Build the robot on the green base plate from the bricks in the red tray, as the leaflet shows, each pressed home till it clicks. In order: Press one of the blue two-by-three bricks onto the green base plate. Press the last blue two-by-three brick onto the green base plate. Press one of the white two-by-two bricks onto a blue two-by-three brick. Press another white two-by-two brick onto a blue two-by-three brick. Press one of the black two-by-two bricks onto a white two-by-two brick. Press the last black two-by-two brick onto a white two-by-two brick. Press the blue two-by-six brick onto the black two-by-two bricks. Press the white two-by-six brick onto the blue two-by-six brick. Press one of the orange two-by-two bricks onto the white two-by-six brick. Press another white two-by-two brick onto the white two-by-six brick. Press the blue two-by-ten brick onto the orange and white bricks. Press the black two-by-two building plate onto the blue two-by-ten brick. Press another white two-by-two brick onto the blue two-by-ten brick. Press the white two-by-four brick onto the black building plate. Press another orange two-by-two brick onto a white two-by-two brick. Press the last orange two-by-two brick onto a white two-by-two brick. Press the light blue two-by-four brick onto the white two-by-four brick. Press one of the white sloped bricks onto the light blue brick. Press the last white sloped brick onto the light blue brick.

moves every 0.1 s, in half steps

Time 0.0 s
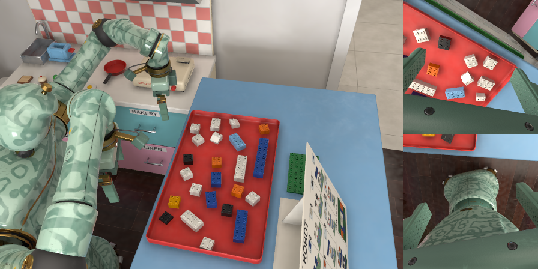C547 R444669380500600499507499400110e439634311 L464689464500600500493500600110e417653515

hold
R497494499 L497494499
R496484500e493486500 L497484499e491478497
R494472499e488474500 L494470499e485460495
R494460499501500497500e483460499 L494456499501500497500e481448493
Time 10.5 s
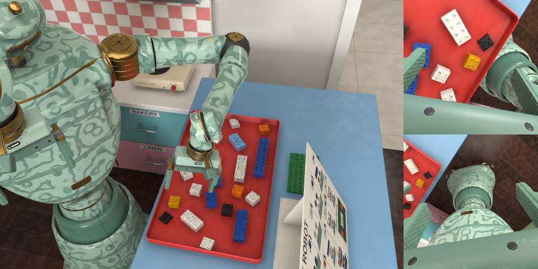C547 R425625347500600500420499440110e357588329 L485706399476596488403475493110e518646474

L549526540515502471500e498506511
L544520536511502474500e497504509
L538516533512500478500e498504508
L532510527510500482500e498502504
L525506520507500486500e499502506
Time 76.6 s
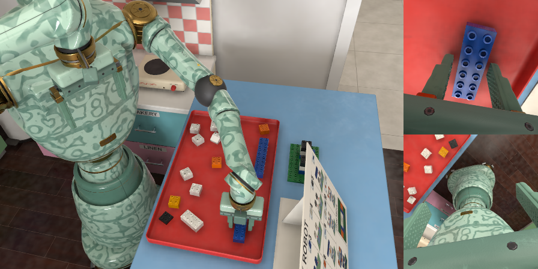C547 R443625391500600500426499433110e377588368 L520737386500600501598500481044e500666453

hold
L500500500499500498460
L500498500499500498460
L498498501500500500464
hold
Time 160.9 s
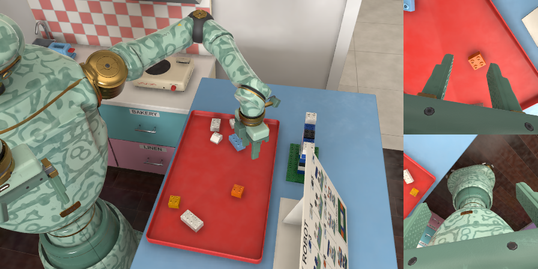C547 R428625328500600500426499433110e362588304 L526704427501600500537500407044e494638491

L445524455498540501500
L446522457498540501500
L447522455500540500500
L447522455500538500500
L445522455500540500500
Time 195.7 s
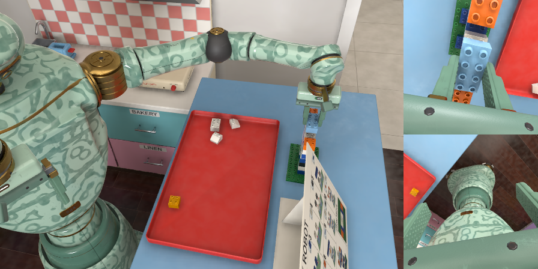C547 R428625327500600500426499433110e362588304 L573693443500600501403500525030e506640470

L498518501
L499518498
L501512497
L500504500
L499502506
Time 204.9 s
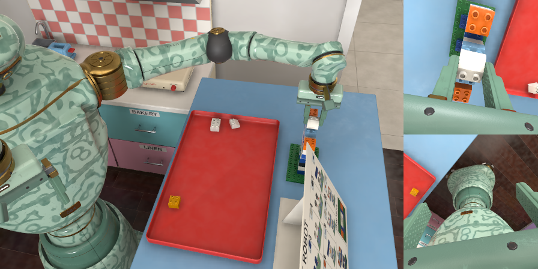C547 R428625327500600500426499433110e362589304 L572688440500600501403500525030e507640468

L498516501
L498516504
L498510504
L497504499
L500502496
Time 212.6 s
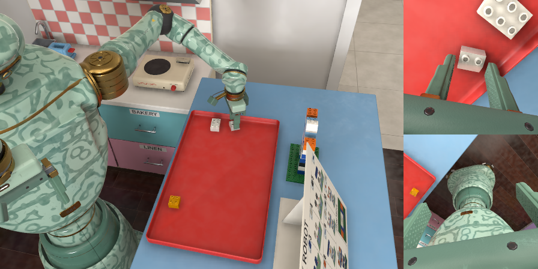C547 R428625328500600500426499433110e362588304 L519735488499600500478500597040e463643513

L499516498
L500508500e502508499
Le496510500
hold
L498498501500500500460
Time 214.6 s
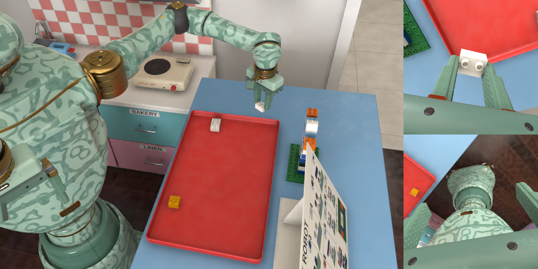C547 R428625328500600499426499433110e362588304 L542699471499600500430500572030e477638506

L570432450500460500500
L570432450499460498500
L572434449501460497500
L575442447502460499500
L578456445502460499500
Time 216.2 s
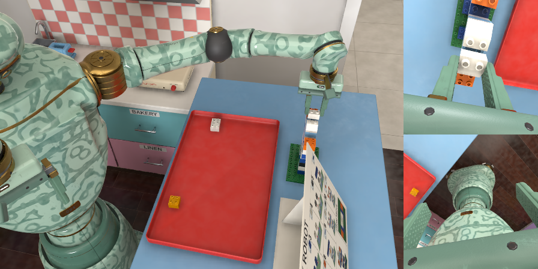C547 R428625327500600500426499433110e362588304 L575687448500600500403500525030e506640470

L496516498
L499516498
L499514498
L499510498
hold
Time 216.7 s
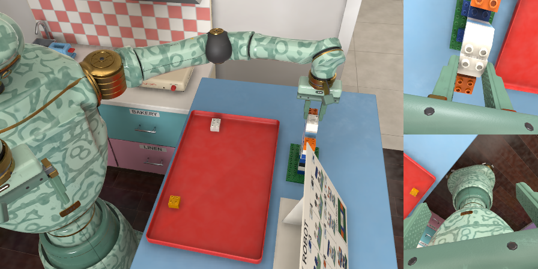C547 R428625327500600500426499433110e362588304 L574691447500600500403500525030e506641470

L499500498
L499500498
L502500499
L498502501
L497504502
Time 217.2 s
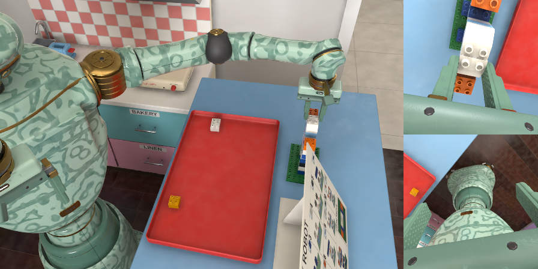C547 R428625327500600500426499433110e362588304 L574691447500600500403500525030e506641470

L497512502
L498522501
L498522501
hold
L501510502
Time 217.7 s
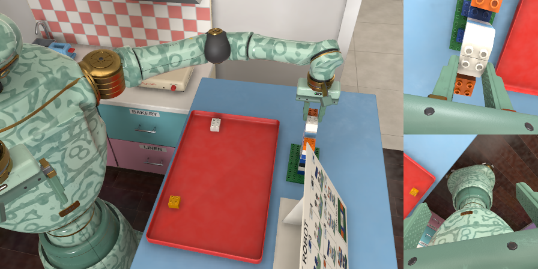C547 R427625327500600500426500433110e362588304 L574692447502600500403501525030e506642471

L501502502
hold
L498500501
hold
hold
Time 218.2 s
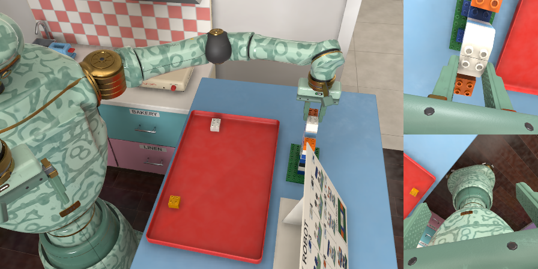C547 R428625327500600500426499433110e362588304 L574692447501600500403501525030e506642471

L498500501500500500515
hold
hold
hold
L500496500
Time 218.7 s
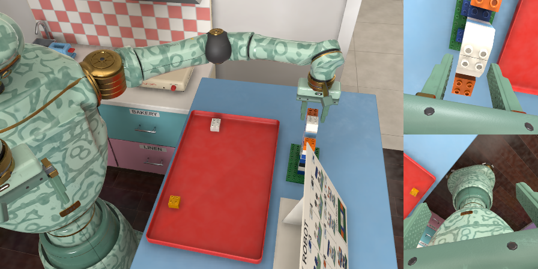C547 R428625328500600500426499433110e362588304 L574692448501600500403501525045e506642471

L500478500
L494458499
L473446499
L446446494502500499525
L419464493
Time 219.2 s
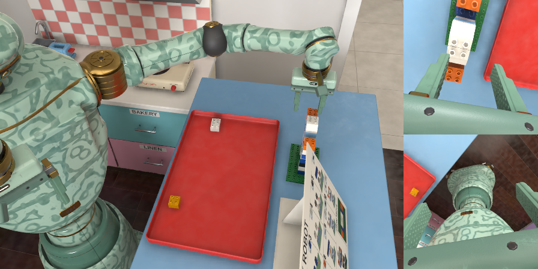C547 R428625327500600500426499433110e362588304 L569683447501600501403501525054e504639476

L398486490
L394498490
L403500489
L425500491
L445500493
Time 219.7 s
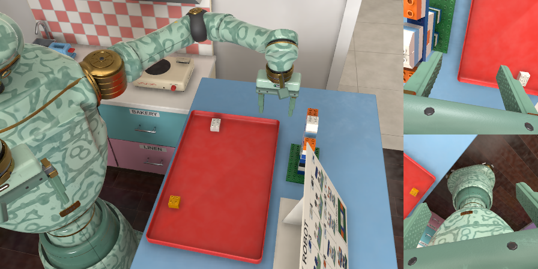C547 R428625327500600500426499433110e362588304 L546681444502600501403502525070e493637492

L469500496
hold
hold
hold
hold
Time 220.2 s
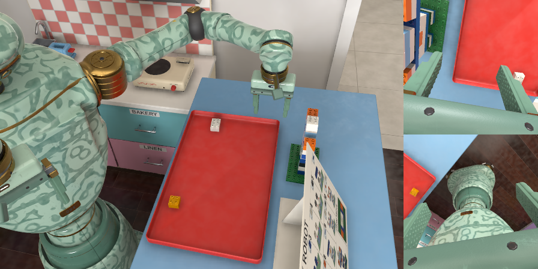C547 R428625327500600500426499433110e362588304 L542681443501600501403501525070e492636494

hold
hold
hold
hold
hold
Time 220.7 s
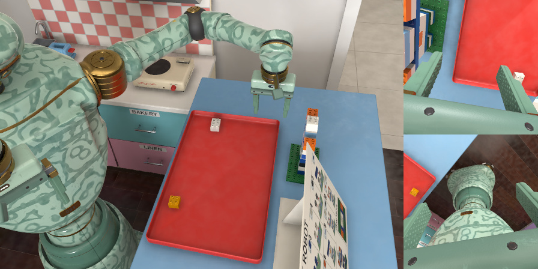C547 R428625327500600500426499433110e362588304 L542681443501600501403501525070e492636493

done
